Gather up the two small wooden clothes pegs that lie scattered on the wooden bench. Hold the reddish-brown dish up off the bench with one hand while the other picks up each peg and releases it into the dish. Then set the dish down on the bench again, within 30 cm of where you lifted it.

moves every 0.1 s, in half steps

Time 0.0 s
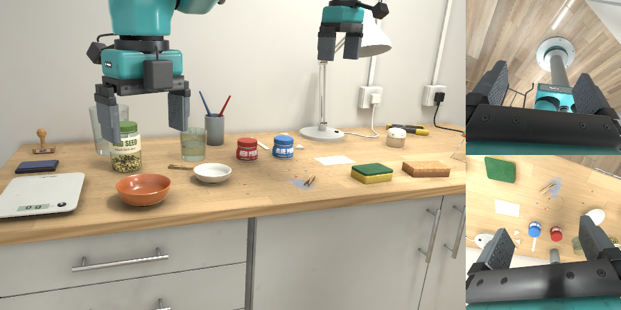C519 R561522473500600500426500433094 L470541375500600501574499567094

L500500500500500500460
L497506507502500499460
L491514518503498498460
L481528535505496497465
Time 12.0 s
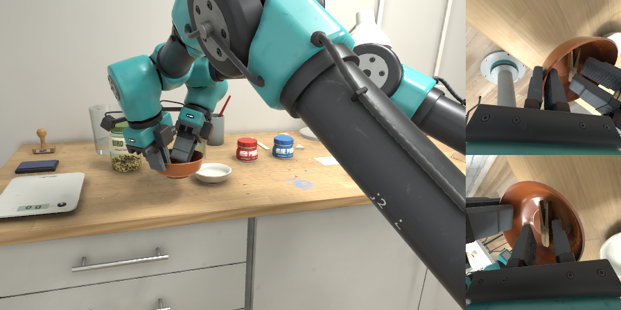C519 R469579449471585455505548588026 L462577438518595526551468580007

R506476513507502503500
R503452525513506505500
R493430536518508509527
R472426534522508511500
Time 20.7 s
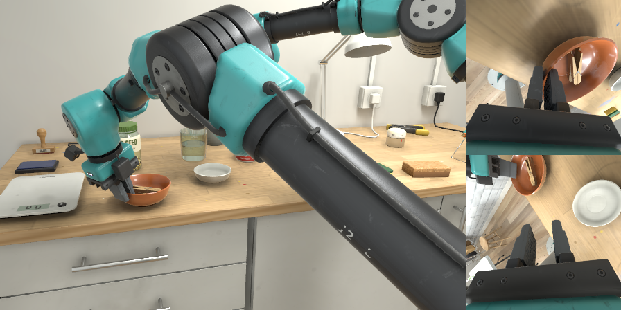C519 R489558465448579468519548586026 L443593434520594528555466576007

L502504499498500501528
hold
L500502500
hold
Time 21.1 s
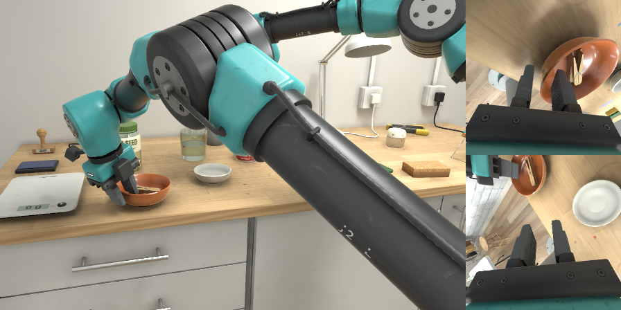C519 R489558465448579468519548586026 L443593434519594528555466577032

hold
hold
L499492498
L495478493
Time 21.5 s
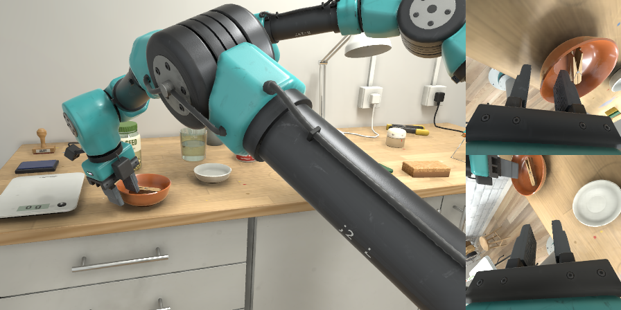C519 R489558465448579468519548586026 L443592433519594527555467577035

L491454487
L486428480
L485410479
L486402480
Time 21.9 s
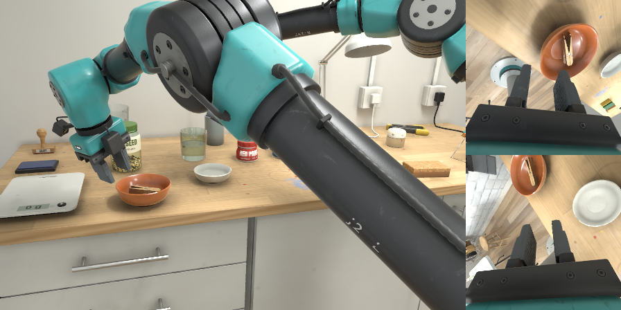C519 R489558465448579468519548586026 L440578430519594528555466577035

L491418487
L494440492
L497468495
hold
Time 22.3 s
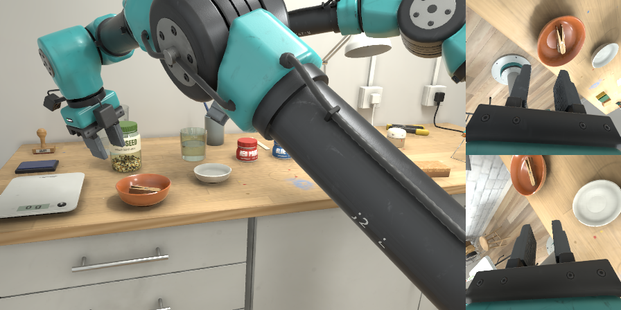C519 R489558465448579468519548586026 L438565427519594528555466577035

hold
hold
hold
hold
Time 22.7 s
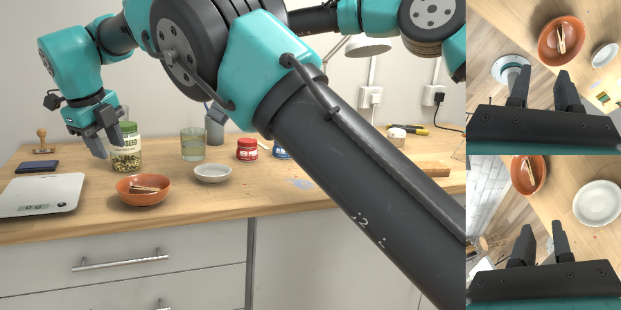C519 R489558465448579468519548586026 L438565427519594528555466577035

hold
hold
hold
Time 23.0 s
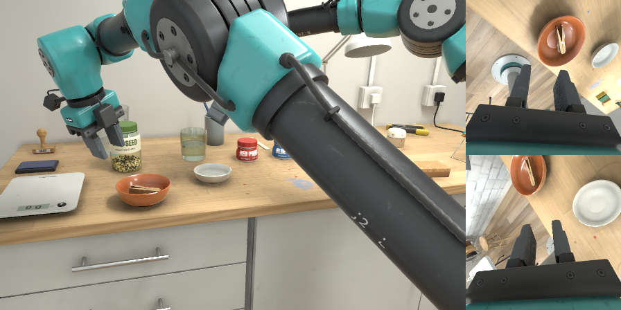C519 R489558465448579468519548586026 L438565427519594528555466577035

hold
hold
hold
hold
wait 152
done
